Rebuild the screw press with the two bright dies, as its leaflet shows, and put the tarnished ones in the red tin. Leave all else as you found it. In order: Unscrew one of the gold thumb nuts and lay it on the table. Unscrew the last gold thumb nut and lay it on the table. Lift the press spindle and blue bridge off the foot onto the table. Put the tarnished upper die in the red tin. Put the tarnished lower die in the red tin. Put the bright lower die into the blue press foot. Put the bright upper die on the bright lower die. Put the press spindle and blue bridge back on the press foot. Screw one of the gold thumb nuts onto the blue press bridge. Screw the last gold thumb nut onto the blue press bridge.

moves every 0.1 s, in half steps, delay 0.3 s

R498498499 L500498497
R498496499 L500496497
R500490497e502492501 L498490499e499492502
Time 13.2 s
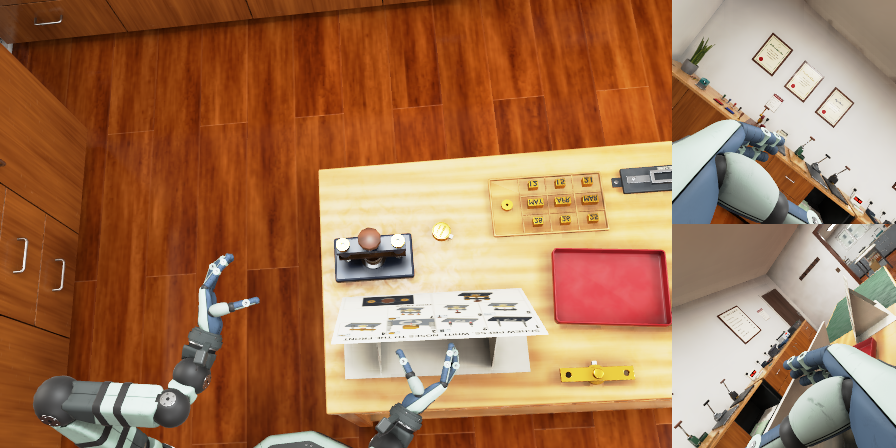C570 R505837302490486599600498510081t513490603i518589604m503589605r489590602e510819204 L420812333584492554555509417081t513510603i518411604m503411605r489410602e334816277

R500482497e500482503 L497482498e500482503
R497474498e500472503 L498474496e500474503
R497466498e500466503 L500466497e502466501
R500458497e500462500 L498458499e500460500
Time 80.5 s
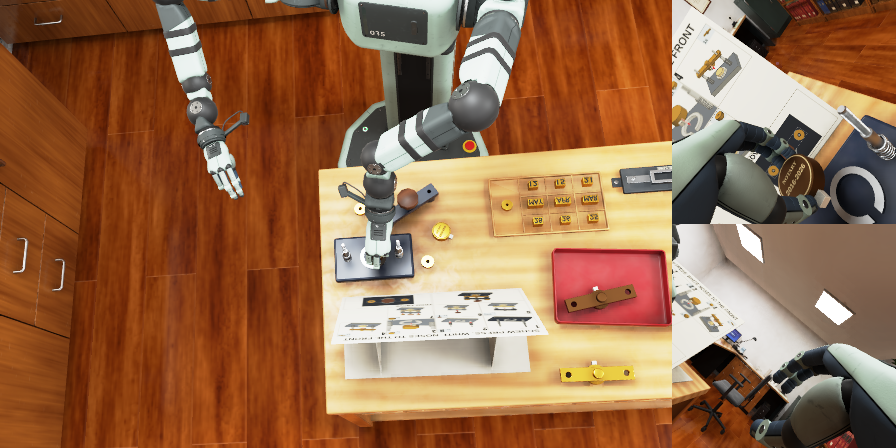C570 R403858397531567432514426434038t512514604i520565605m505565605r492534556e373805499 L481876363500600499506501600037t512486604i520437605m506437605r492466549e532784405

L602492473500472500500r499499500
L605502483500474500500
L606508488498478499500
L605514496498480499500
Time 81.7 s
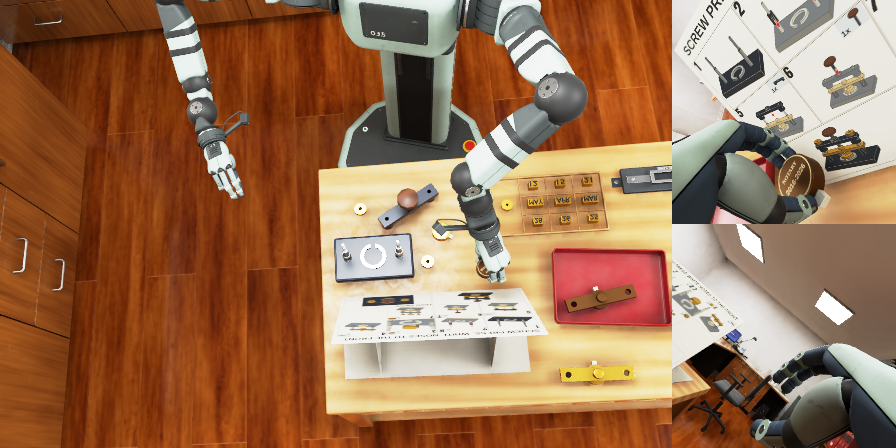C570 R403858397531567432514426434038t512514604i520565605m505565605r492534556e373805499 L544876353500600500452500588037t512486604i520437605m506437605r491464547e571783406

L603524512500486500500
L602524510500486500500
L599522511500488500500t504472492e556524532
L587518510498490499500e549526528
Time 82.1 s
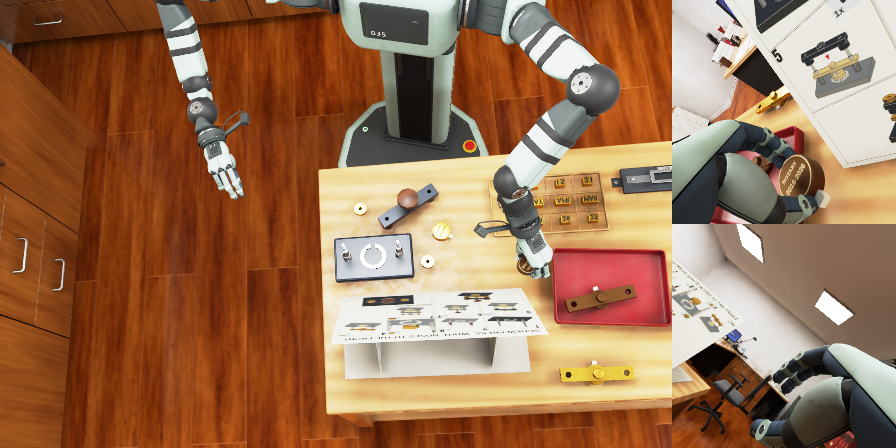C570 R403858397531567432514426434038t512514604i520565605m505565605r492534556e373805499 L567881355500600500442500582037t512486604i520437605m506437605r491464547e585786411

L572516506498490499500e532518521
L545508503500494500500
L518500503
hold
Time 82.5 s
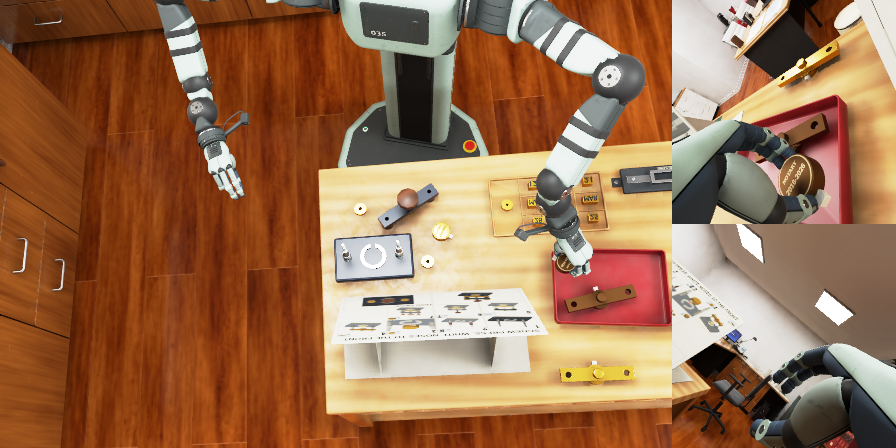C570 R403858397531567432515426434038t512514604i520565605m505565605r492534556e373805498 L589887357500600500435500576037t513486604i520437605m506437605r491464547e598791418

hold
hold
hold
hold
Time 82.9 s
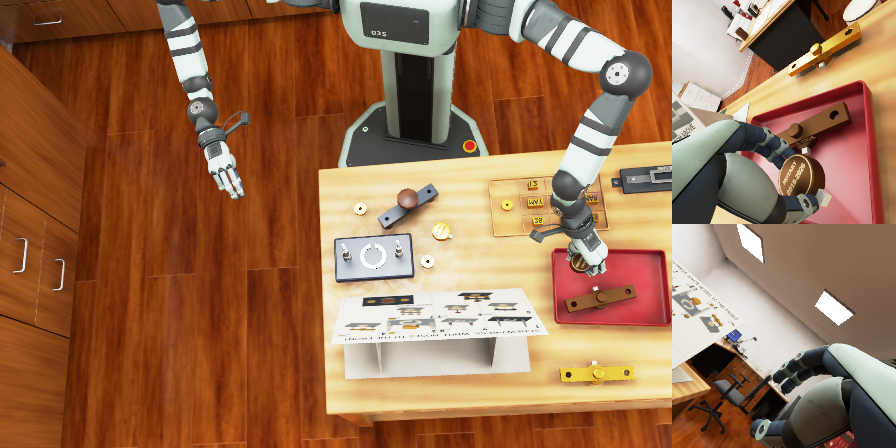C570 R403858397531567432515426434038t512514604i520565605m505565605r492534556e373805498 L595888358500600500433500574037t513486604i520437605m506437605r491464547e600792420

L499498502
hold
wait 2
L496518502
L493538502501502498500
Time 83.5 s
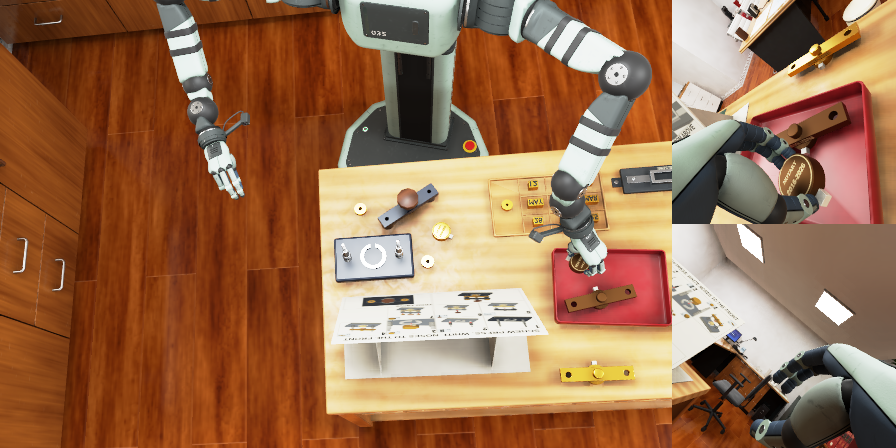C570 R403858397531567432515426434038t512514604i520565605m505565605r492534556e373805498 L594888358500600500433500574037t513486604i520437605m506437605r491464547e600792420

L496546502502502497500
L497544500
L499534502
L500522503500500500500t501478495i499510498m499511497
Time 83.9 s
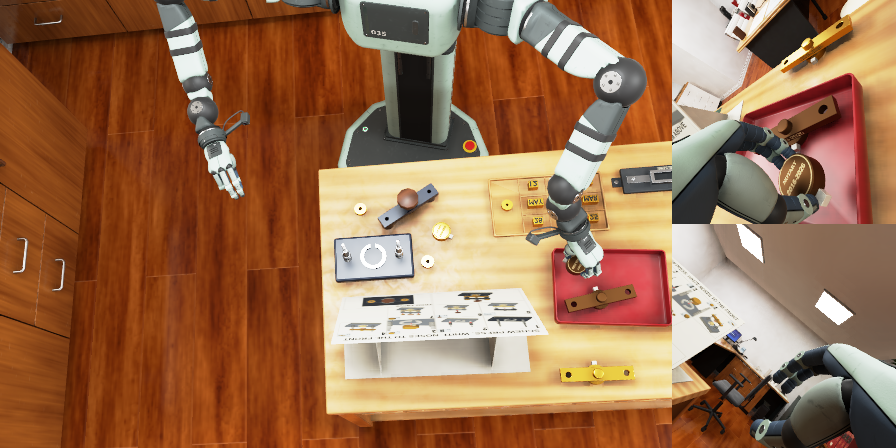C570 R403858397531567432515426434038t512514604i520565605m505565605r492534556e373805498 L594894358501600501434500575037t514486604i520437605m506437605r491464547e598794418

L500512503t500493499i500503500m500504499
L500504503t500501500i500499500m501500500
Lm501499500
Li500499500m500499500
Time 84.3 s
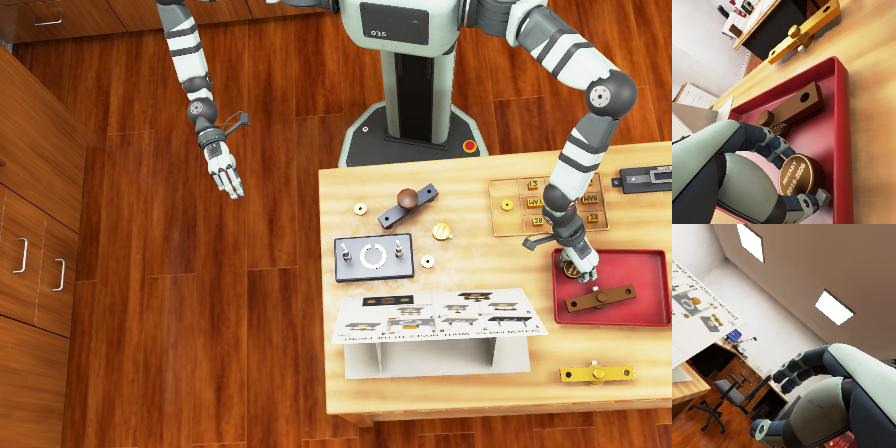C570 R403858397531567432515426434038t512514604i520565605m505565605r492534556e373805498 L593902358502600501434500575037t513486604i520436605m505437605r491464547e595799414

Lt500500499i500499500m500499500
Lt500502500i500497500m500497500
Lt500506500i500494500m500493500r500501502
Lr500502505
Lt499503500m499497500r501502506
L500496503
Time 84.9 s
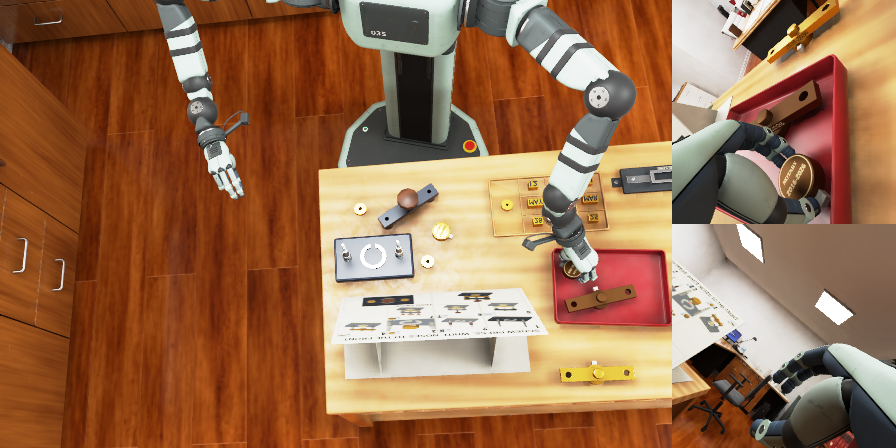C570 R403858397531567432514426434038t512514604i520565605m505565605r492534556e373805498 L593902358502600501434500575042t513489604i520434605m506434605r491464547e595799414

L500480503499502502500r500500504
L498462503498506503500t500499500
L487448508494514505500
L470444510487522508500
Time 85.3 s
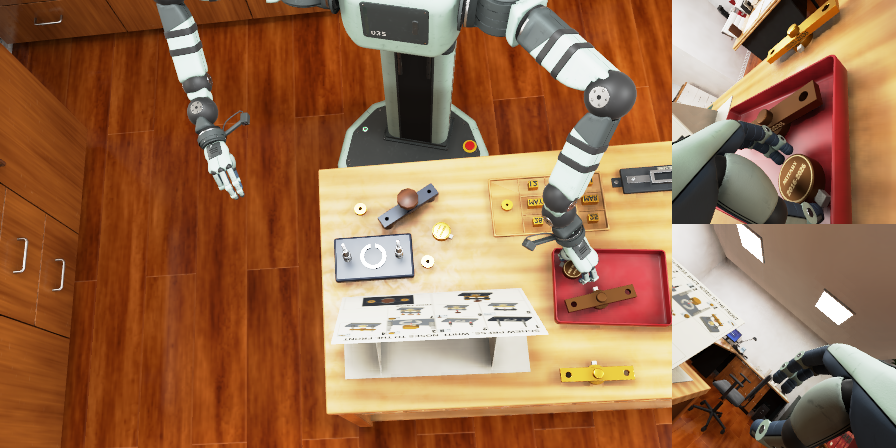C570 R403858397531567432514426434038t512514604i520565605m505565605r492534556e373805498 L593902358502600501434500575052t513493604i520429605m505429605r492466553e595799414

L446446512484530511500
L427450515486534512500e536492542
L415458517488536509500e524500528
L408470517488538506500e512502514
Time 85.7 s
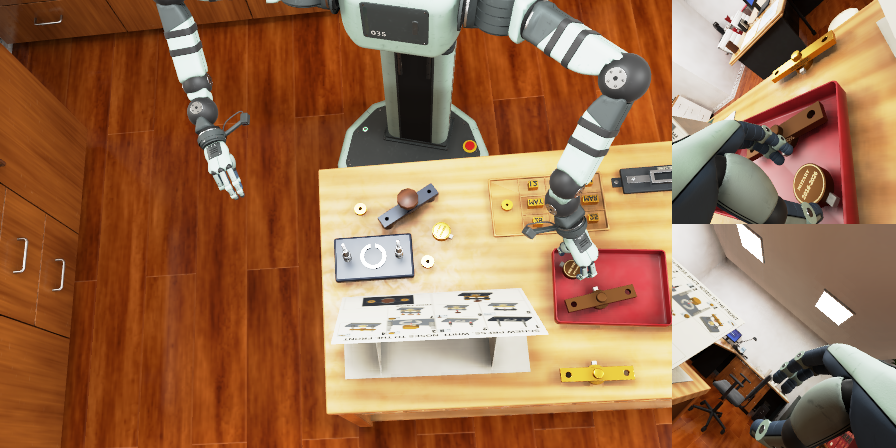C570 R403858397531567432515426434038t512514604i520565605m505565605r492534556e373805498 L590891358498600496442502581051t513493604i520429605m505429605r491466555e602793421

L405484517489544504500e502502501
L407496518490550503500
L410508521490554500500
L418518524491556498500
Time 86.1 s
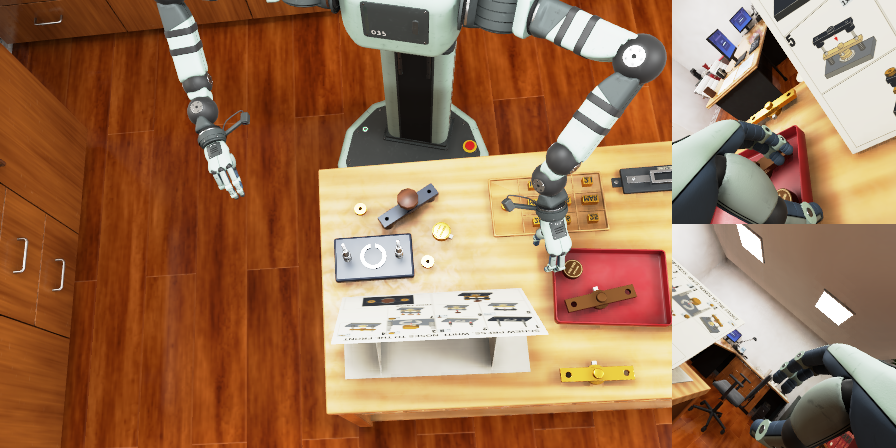C570 R403858397531567432514426434038t512514604i520565605m505565605r492534556e373805498 L571883361488599488466507594051t513493604i520429605m505429605r491466555e608792428

L429524525491556496500
L439526529491554496500
L450522530492544497500
L463516527494532498500
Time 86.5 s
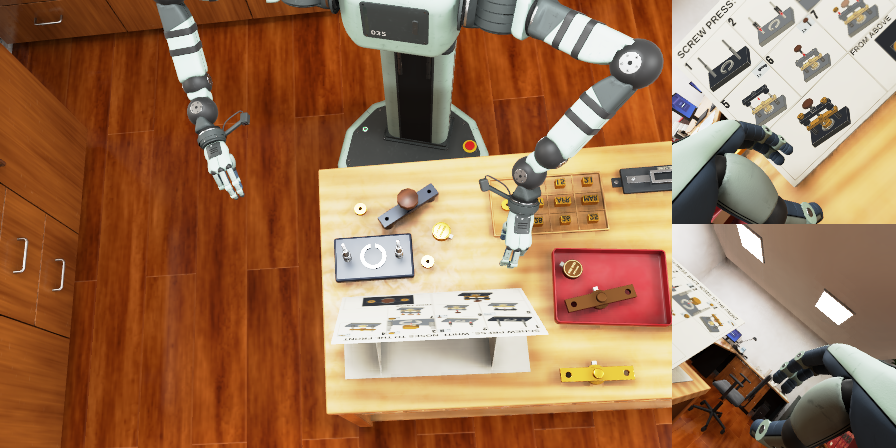C570 R403858397531567432514426434038t512514604i520565605m505565605r492534556e373805498 L551884365484598487505514599051t513493604i520429605m505429605r491466555e606794426

L480508517498518499500
L495502506500506500500
hold
hold
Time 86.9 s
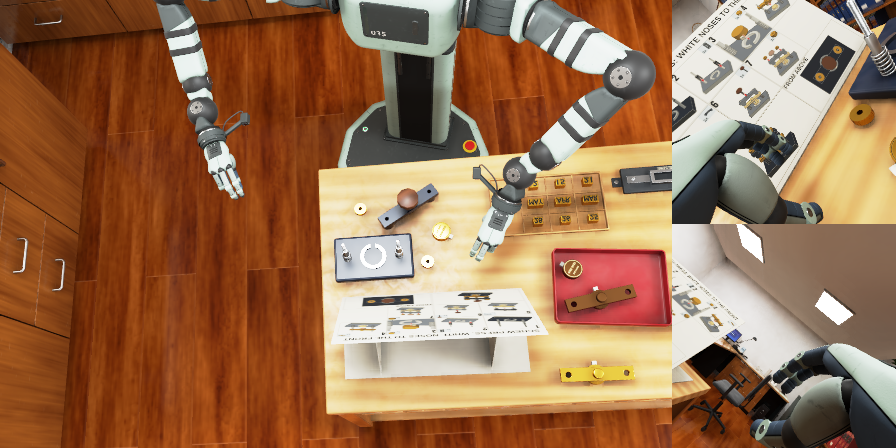C570 R403858397531567432514426434038t512514604i520565605m505565605r492534556e373805498 L539889371483598487538519591051t513493604i520429605m505429605r491466555e603796422

hold
hold
hold
L503500502
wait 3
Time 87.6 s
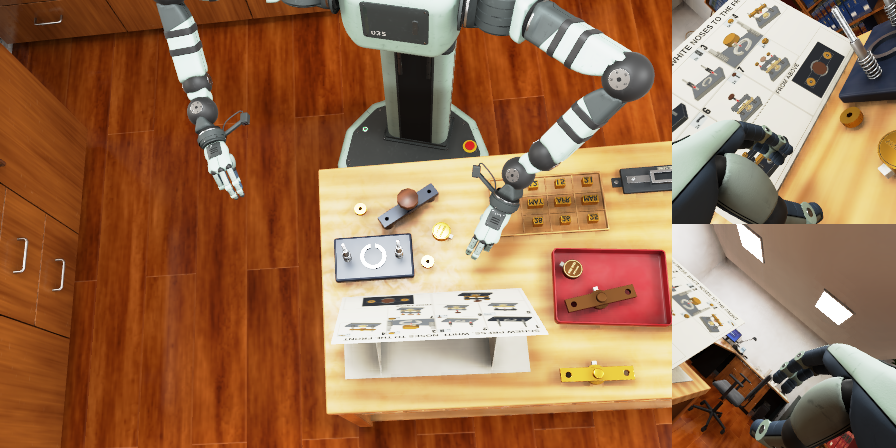C570 R403858397531567432514426434038t512514604i520565605m505565605r492534556e373805498 L538889372482598488541519589051t513493604i520429605m505429605r491466555e603797421

B499502497
B495508488
B490518474
B485529460
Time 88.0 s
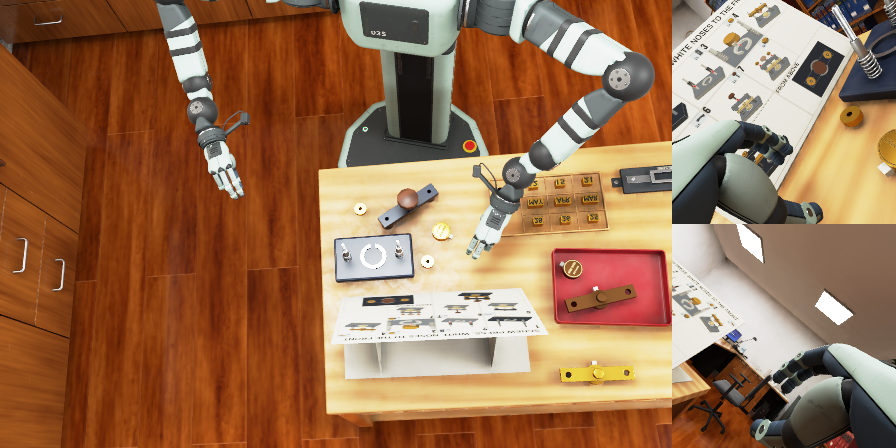C570 R403858397531567432514426434038t512514604i520565605m505565605r492534556e373805498 L538889372482598488541519589051t513493604i520429605m505429605r491466555e603797422

B481537448
B479543439
B477548433
B476551430
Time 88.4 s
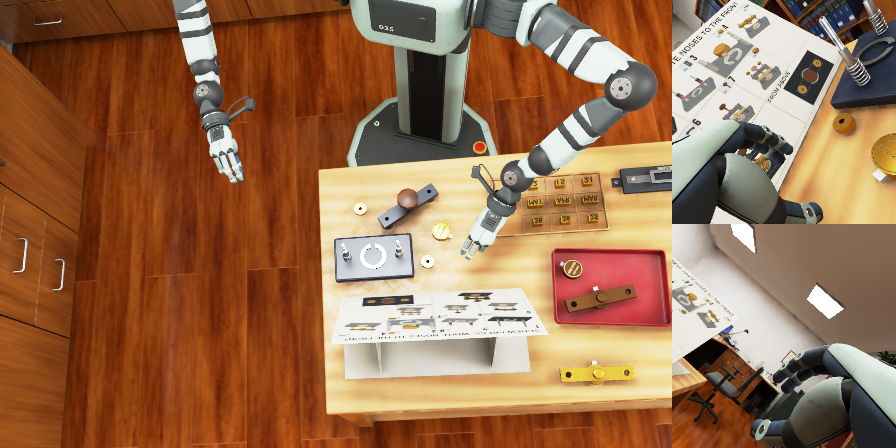C570 R403859410524567430508426433038t512514604i520565605m505565605r492534556e381805511 L535889371481598489549518585051t513493604i520429605m505429605r491466555e605797417

B476551429
L500500500 B476549431
B478544438
B481538447
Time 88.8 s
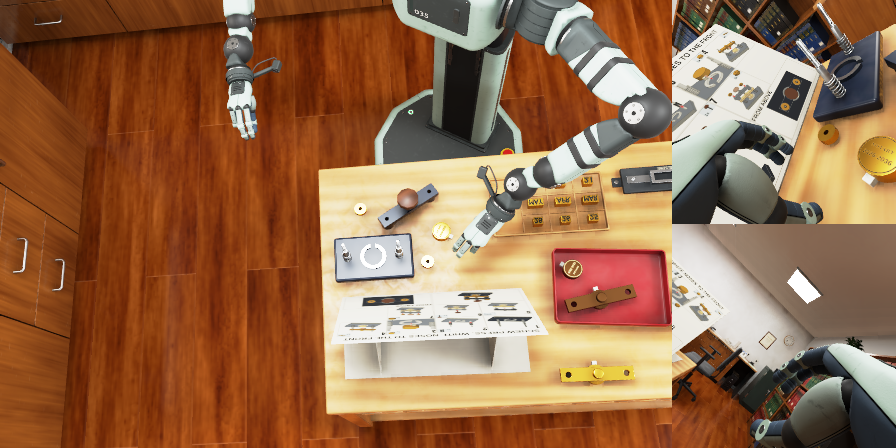C570 R410858437509567426494426433038t512514604i520565605m505565605r492534556e408805539 L532889372479598494566519573051t513493604i520429605m505429605r491466555e608797402

B485530458
B490520471
B495510485
hold
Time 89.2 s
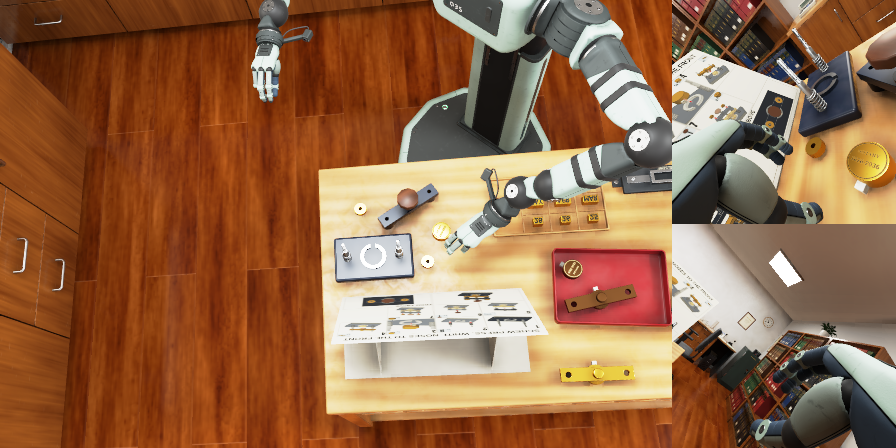C570 R421858458495567426482426435038t512514604i520565605m505565605r492534556e439805560 L529889372478598498578519560051t513493604i520429605m505429605r491466555e608797387

hold
hold
hold
hold
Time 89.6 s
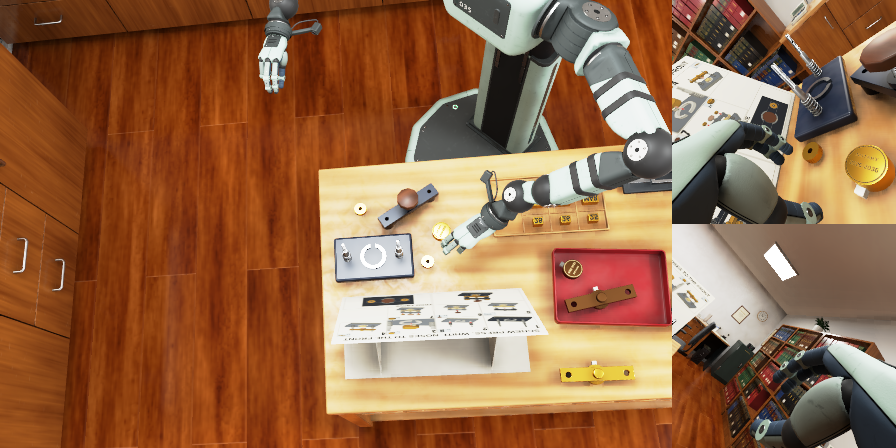C570 R423858462492567426479426436038t512514604i520565605m505565605r492534556e448804565 L527890372479598499580518557051t513493604i520429605m505429605r491466555e608797383

hold
hold
hold
hold
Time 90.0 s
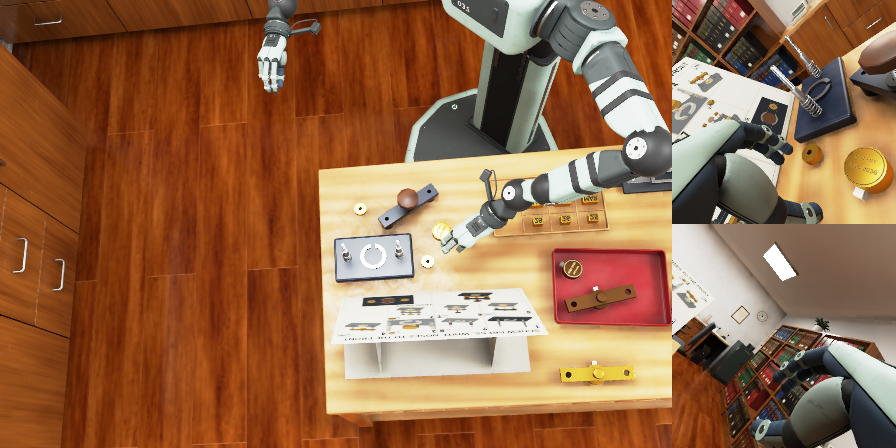C570 R423858463492567426479426436038t512514604i520565605m505565605r492534556e448805565 L527889373478598498580519557051t513493604i520429605m505429605r491466555e608797383

L502498501500502500500
L499500504497512498500
L497502508494524495500
L493504512493538492500
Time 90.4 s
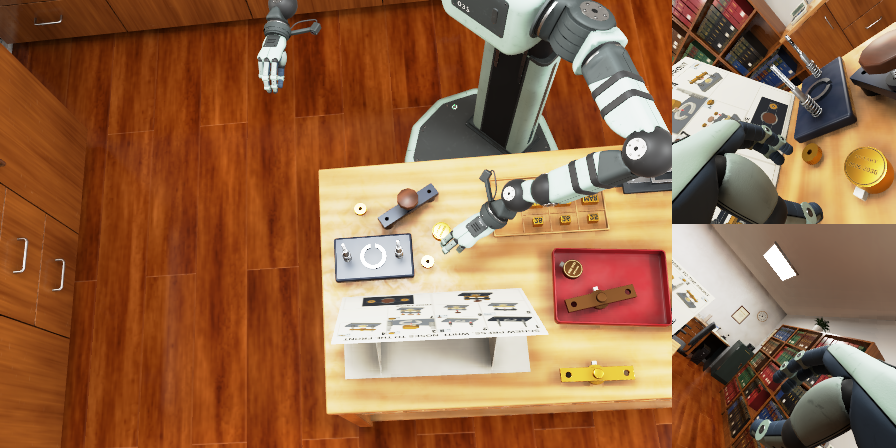C570 R423858463492567426479426436038t512514604i520565605m505565605r492534556e448805565 L527889373479598498580519557051t513493604i520429605m505429605r491466555e608797383

L489504514492550491500
L488504516492556491500
L487504518492558491500
L487504518493558490500
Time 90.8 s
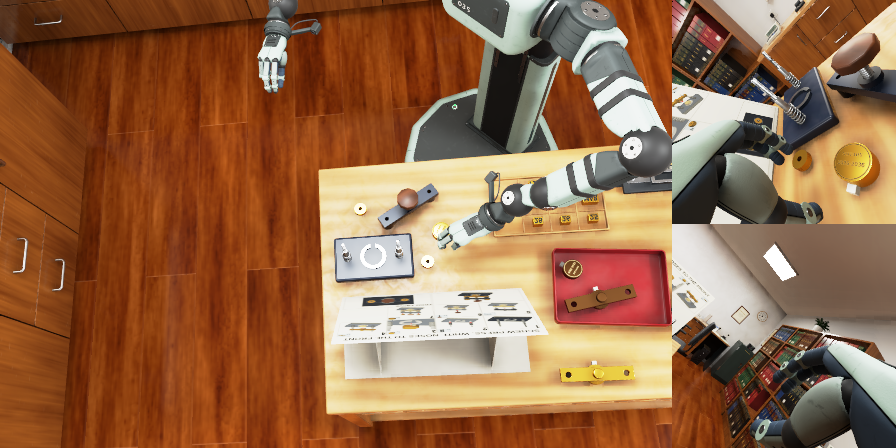C570 R423858463492567426479426436038t512514604i520565605m505565605r492534556e448805565 L526890375483598499592517536051t513493604i520429605m505429605r491466555e606795383

L489506519496558489500
L489506519496556489500
L487504518496556492500
L489504519497556490500
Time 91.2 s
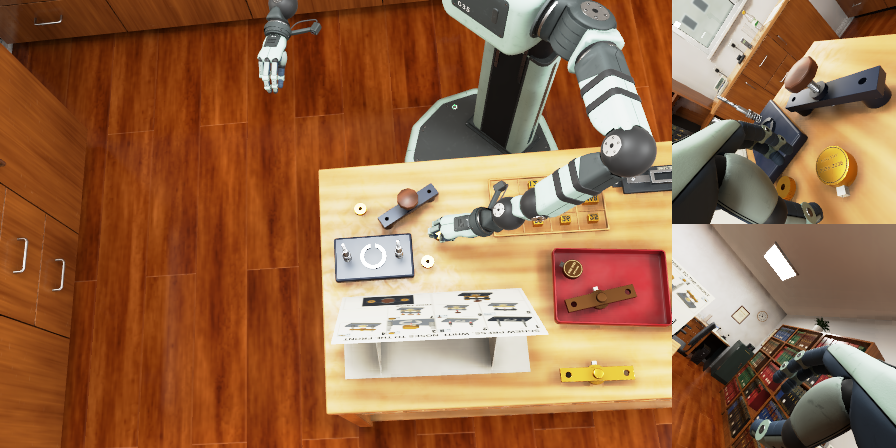C570 R423858463492567426479426436038t512514604i520565605m505565605r492534556e448805565 L523891378490599499599510491051t513493604i520429605m505429605r491466555e597792382

L490506517499554492500
L492504511500544493500e455506504
L496502509499530494500
L498500506500516497500
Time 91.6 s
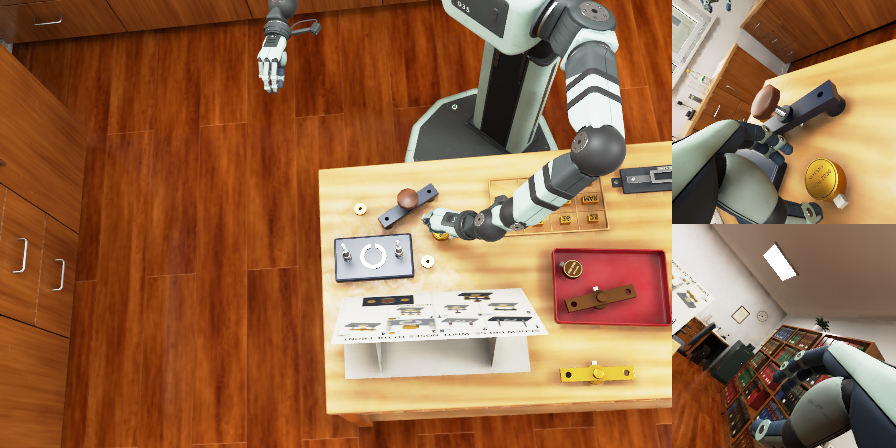C570 R423858463492567426479426436038t512514604i520565605m505565605r492534556e448805565 L520893382497600500587503450051t513493604i520429605m505429605r491466555e584790382

hold
hold
L504514501500502500500
L506528499502506501500
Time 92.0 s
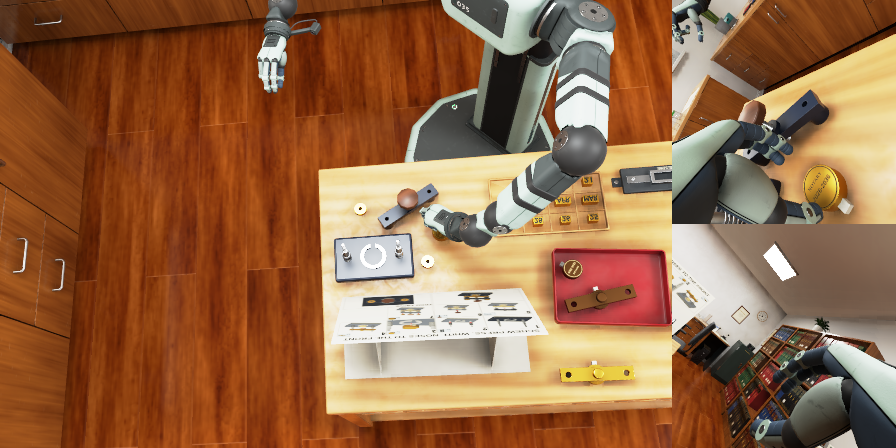C570 R423858463492567426479426436038t512514604i520565605m505565605r492534556e448805565 L518893383500600500575500434051t513493604i520429605m505429605r491466555e576790383

L504530498
L501526498
L502524501
L502520501t500498500i499502500m500502500
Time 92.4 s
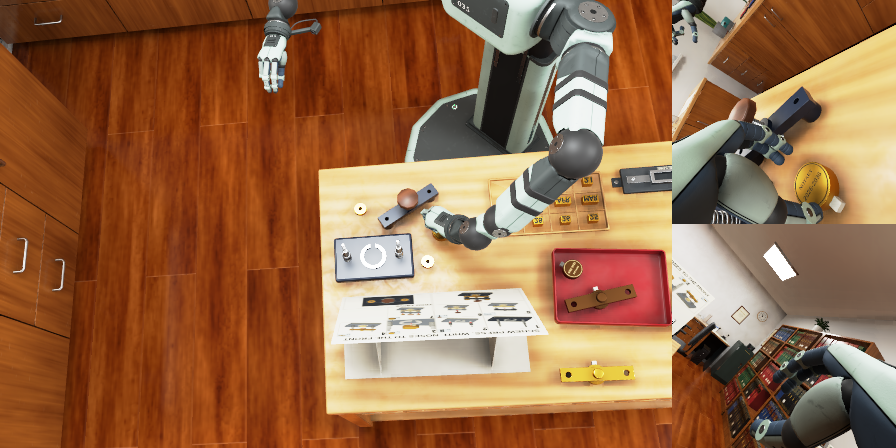C570 R423858463492567426479426436038t512514604i520565605m505565605r492534556e448805565 L519897383500600501573501432051t513493604i520429605m505429605r491466555e575793382

L503514502t500494500i499505500m500505500
L503506500t500491500i500508500m500509500
L503502500t500489500i500510500m500511500
Lt500501500i500511500m500511500
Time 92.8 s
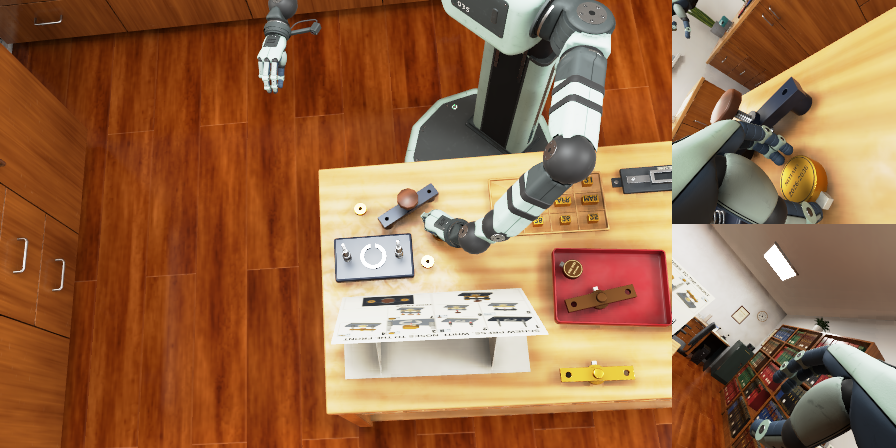C570 R423858463492567426479426436038t512514604i520565605m505565605r492534556e448805565 L519903383500600501573501432049t513492604i520430605m505430605r491466555e573798382

Lt500492499i499503499m500503498r500500499
Lt502480496i499506498m500506497r500500497
L503500500t503468492i499508498m500508496
Lt503471493i499510498
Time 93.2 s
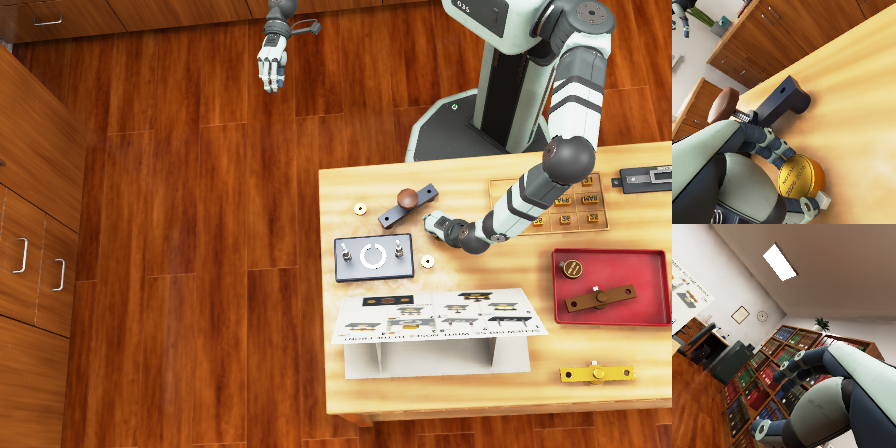C570 R423858463492567426479426436038t512514604i520565605m505565605r492534556e448805565 L519903383500600501573501432039t513490605i520438606m505439606r491466555e573798382

L502496501t502472492i499514497m500514496r500500498
L500478503500494500500i498515497r500500498
L499458502500484500500r500500498
L493440502499466502500r500500498
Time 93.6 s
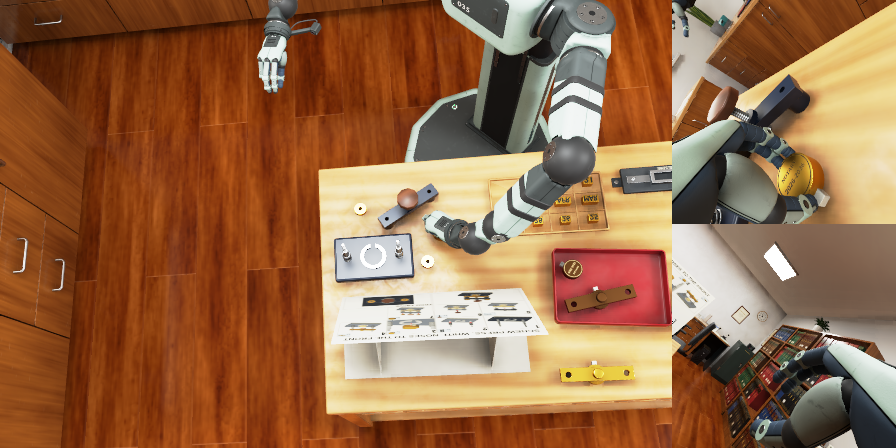C570 R423858463492567426479426436038t512514604i520565605m505565605r492534556e448805565 L519903383500600501573501432037t513485604i520436605m505436605r491466552e573798382

L488432503500450500500
L473432503500440500500t503473492r500499498
L460440503500438500500
L448448504500438500500
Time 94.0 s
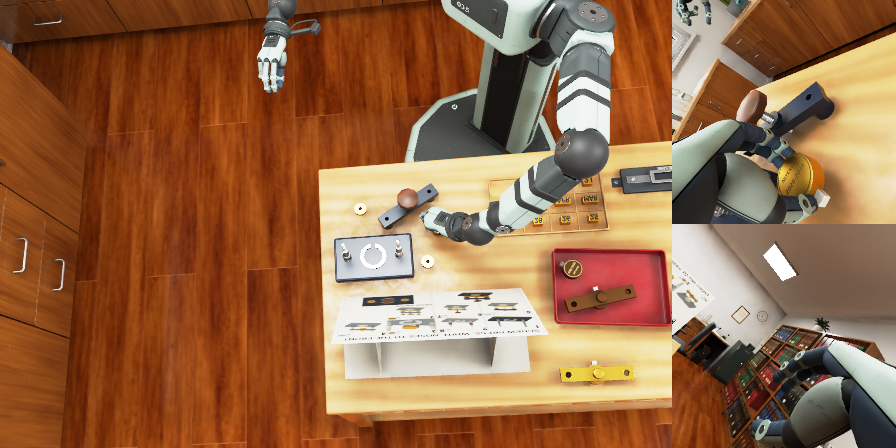C570 R423858463492567426479426436038t512514604i520565605m505565605r492534556e448805565 L517894383500600500585500447036t513485604i520436605m505437605r491466550e578792382

L436458503500438500500r500499498e473480510
L428470499500438500500
L428480497500438500500
L428492494502436501500
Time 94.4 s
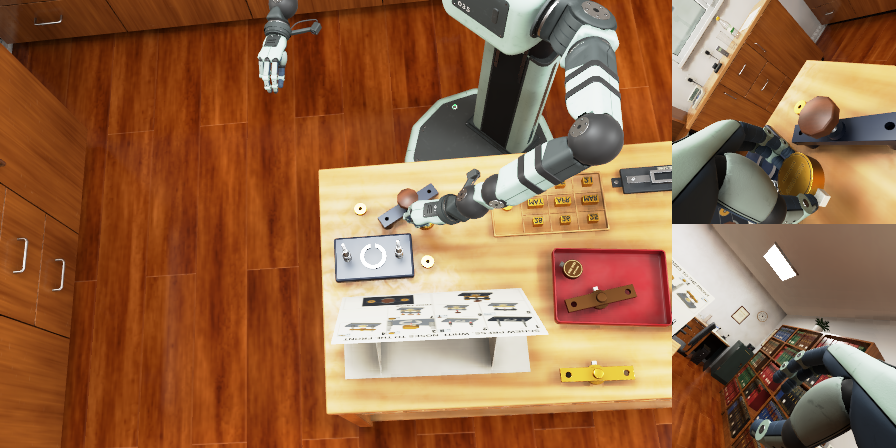C570 R423858463492567426479426436038t512514604i520565605m505565605r492534556e448805565 L507882383500600500600500492036t513485604i520436605m505437605r491465548e581783384

L431504489502436501500
L439514482500436500500
L448522476500436500500
L461530472500438500500
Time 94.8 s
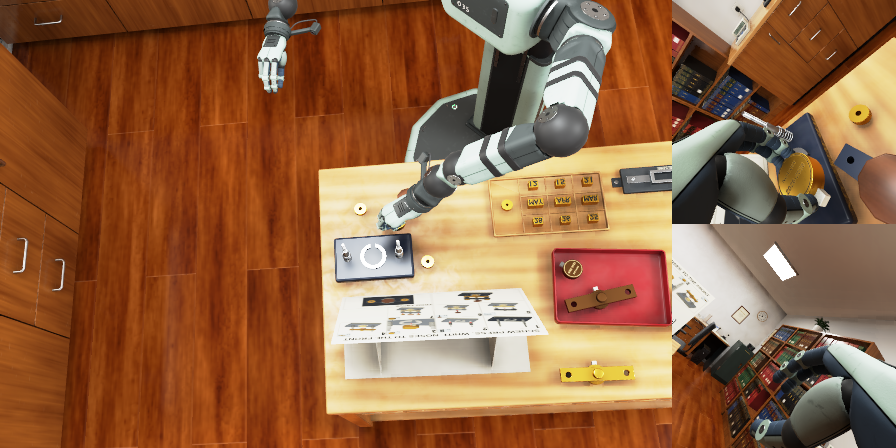C570 R423858463492567426479426436038t512514604i520565605m505565605r492534556e448804565 L491879382500600500592500540036t513485604i520436605m505437605r491464547e567781388

L474534468500438500500e431558529
L485534467500436500500
L496534465500440500500
L503528470500452500500
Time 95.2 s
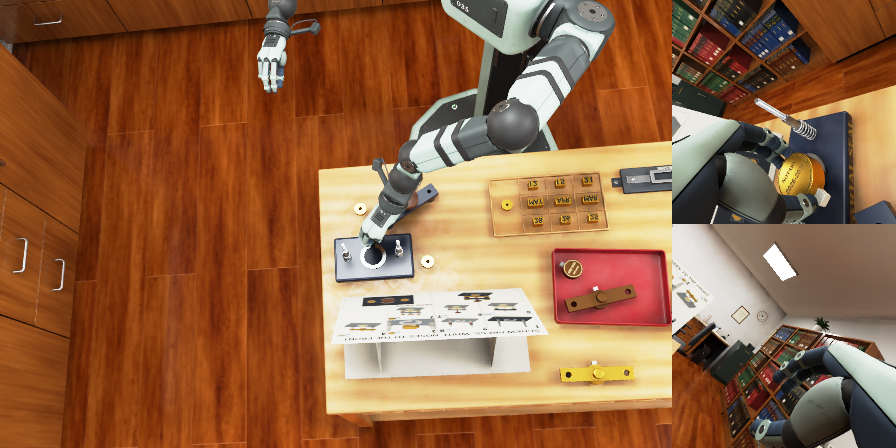C570 R423858463492567426479426436038t512514604i520565605m505565605r492534556e448805565 L479885376500600500563500577036t513485604i520436605m505437605r491464547e548787395

L505520479500464500500
L507510490500480500500
hold
L506496499
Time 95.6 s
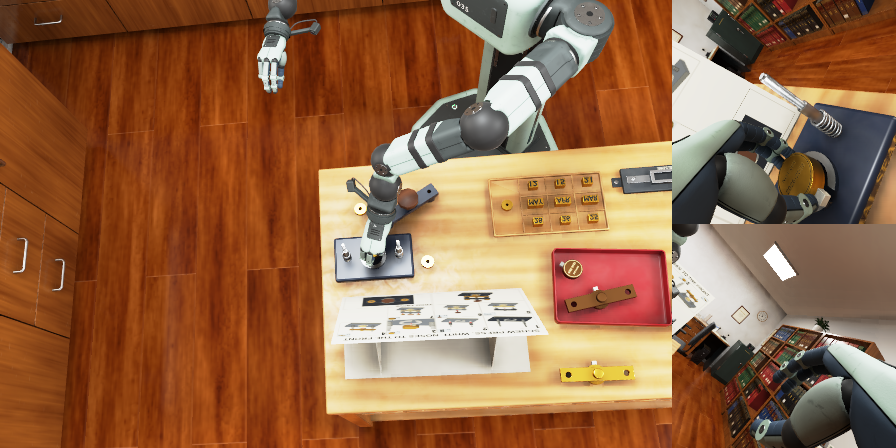C570 R423858463492567426479426436038t512514604i520565605m505565605r492534556e448804565 L477892369500600500527500596036t513485604i520436605m505437605r491464547e537799401

L504496501499500502500
L503498500
L503498500500500500500
hold
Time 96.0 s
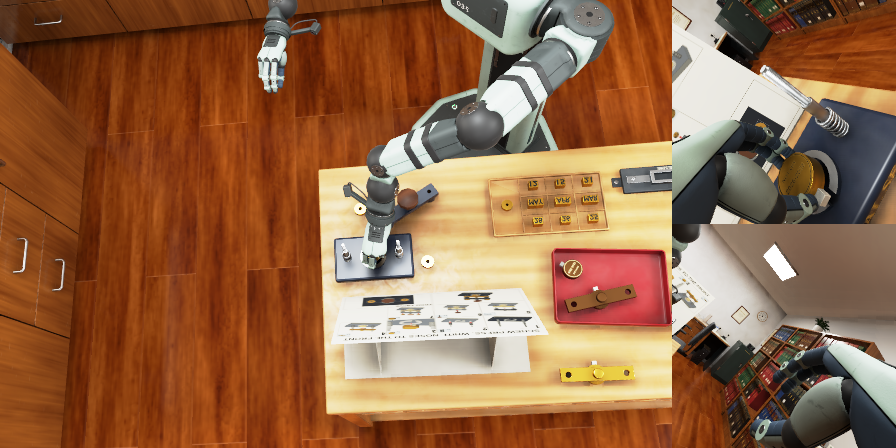C570 R423858463492567426479426436038t512514604i520565605m505565605r492534556e448804565 L478893368500600500522500598036t513485604i520436605m505437605r491464547e535802403

hold
L504500498503502502500
L505506496506506505500
L505508496508508506500
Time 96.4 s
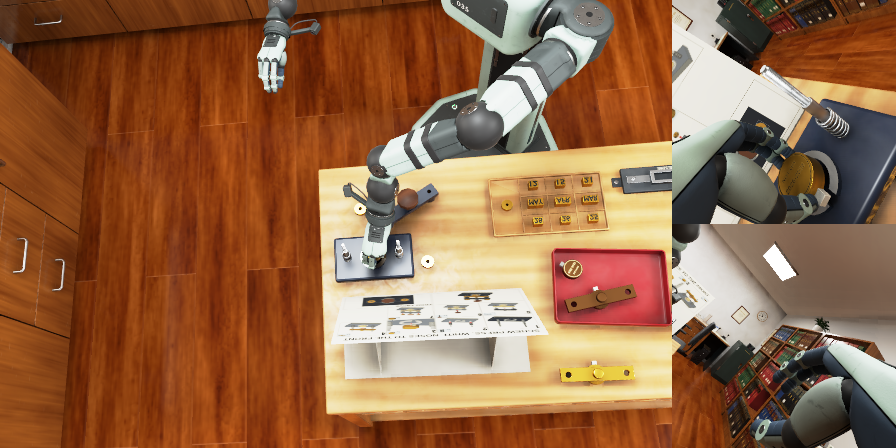C570 R423858463492567426479426436038t512514604i520565605m505565605r492534556e448804565 L478893368500600500522500598036t513485604i520436605m505437605r491464547e535802403

L502506497
L501502498503498502500
L502502501502500501500
L504500501499506502500
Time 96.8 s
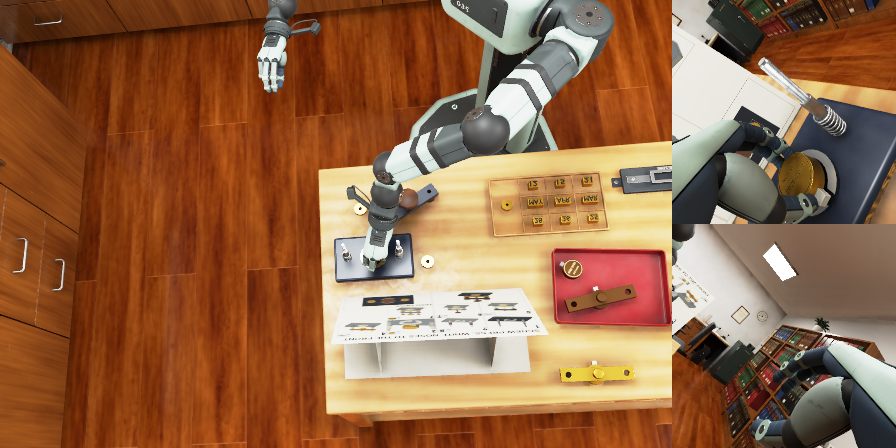C570 R423858463492567426479426436038t512514604i520565605m505565605r492534556e448804565 L478895367497600504525497597036t513485604i520436605m505437605r491464547e538802400

L507500500
L504500501500500500500
L503502502500498500500
L502504501
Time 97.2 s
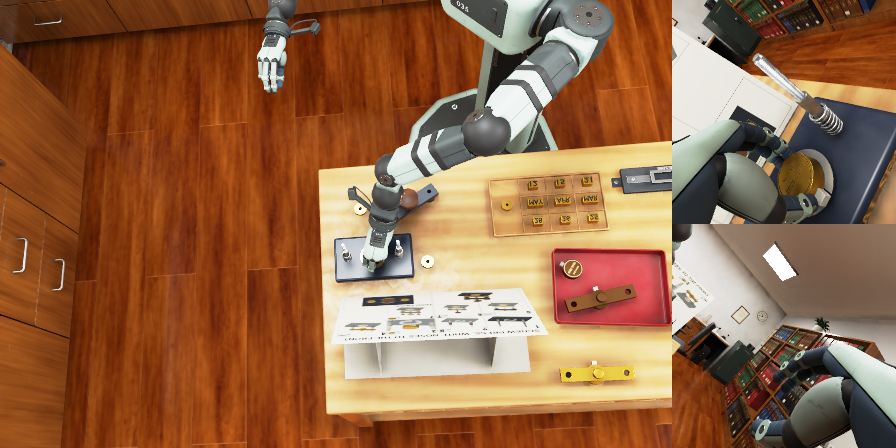C570 R423858463492567426479426436038t512514604i520565605m505565605r492534556e448804565 L478896368496600504527497596036t513485604i520436605m505437605r491464547e538803399

L503504500
hold
L503500502
hold
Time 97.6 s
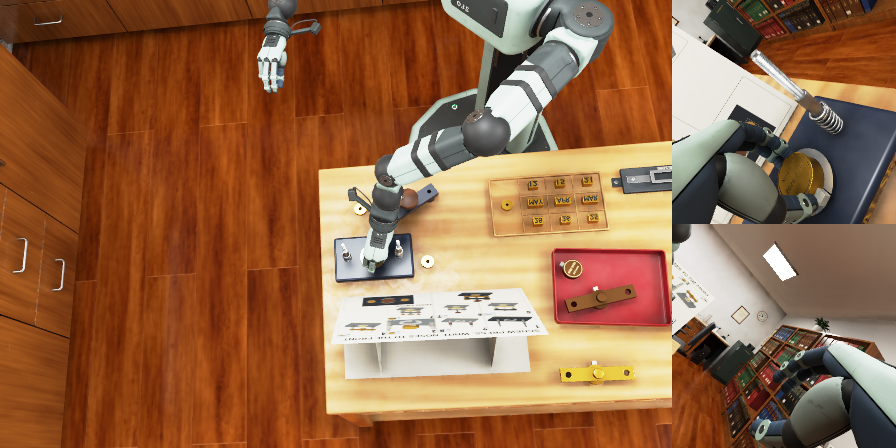C570 R423858463492567426479426436038t512514604i520565605m505565605r492534556e448804565 L478897367496600504526497596036t513485604i520436605m505437606r491464547e538804400

hold
L502500501t500486497i499508499m500508498
L502502501t501500500i500501500m500501500
Lt500501500i500499500m500499500
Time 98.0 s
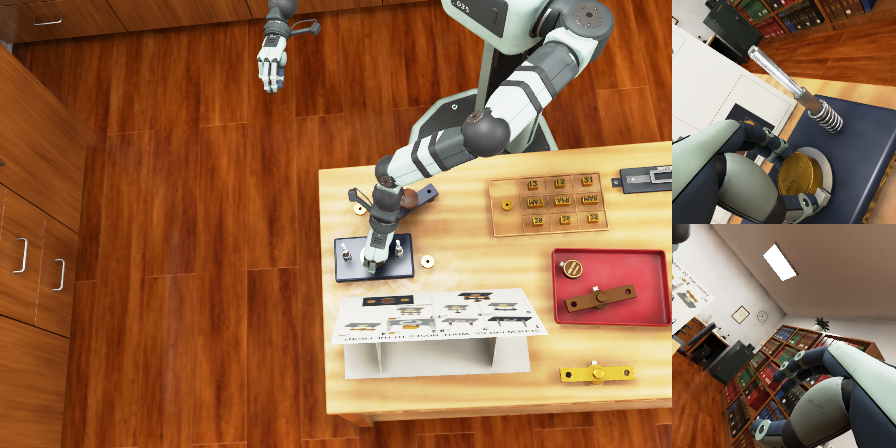C570 R423858463492567426479426436038t512514604i520565605m505565605r492534556e448804565 L478897367496600504526497596036t513485604i520436605m505437606r491464547e538804400

hold
Lt500499500i500499500m500499500
Lt500500499i500499500m500498500
Lt500504500i500495500m500494500
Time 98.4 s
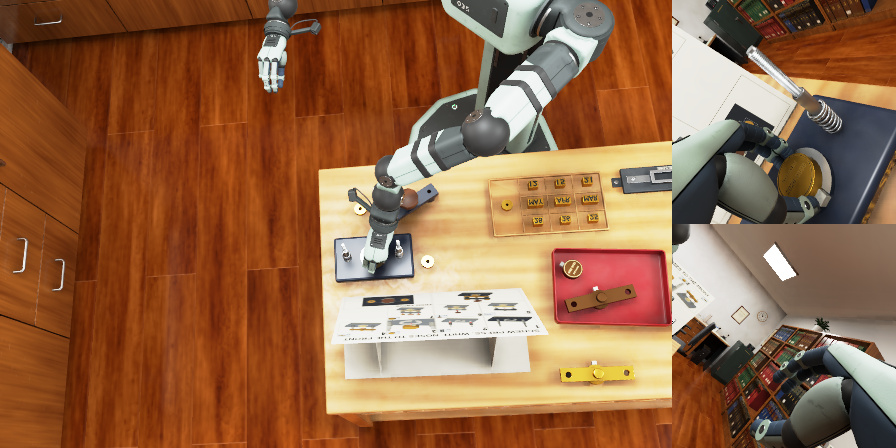C570 R423858463492567426479426436038t512514604i520565605m505565605r492534556e448804565 L478897367496600504527497596040t513488605i520434606m505436605r491464547e538804400

Lt500508500i500493500m501491500r500501504
Lt500506500i500495500m501490500
Lt499498500i500501500m501497501r500502508
L506484499t499495500i500504500m500504501
L506460499i500504500m500505500
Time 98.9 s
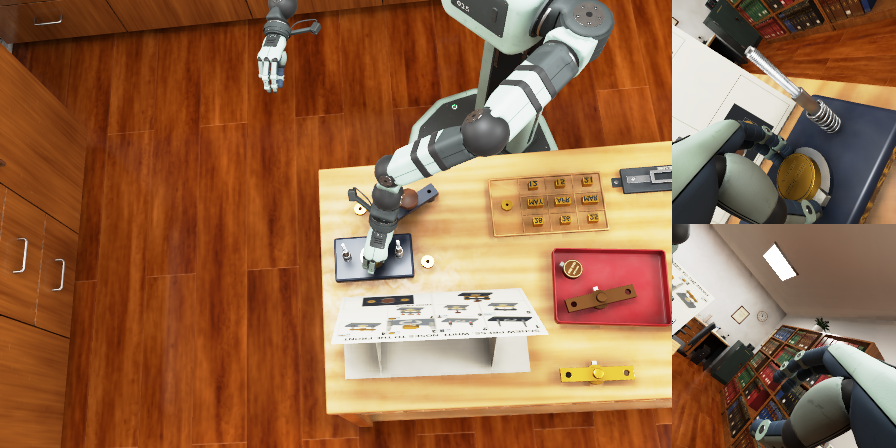C570 R423858463492567426479426436038t512514604i520565605m505565605r492534556e448804565 L478897368496600504527497596051t513493604i520429606m505430605r491465549e538804400

L507434500500506503500t500497500i500503500m500505500
L513414499500514507500t500494500i500502500m500502499
L524402495501516513500t500501500i500501500m500501500
L538400493500516520500t500501500e588432461
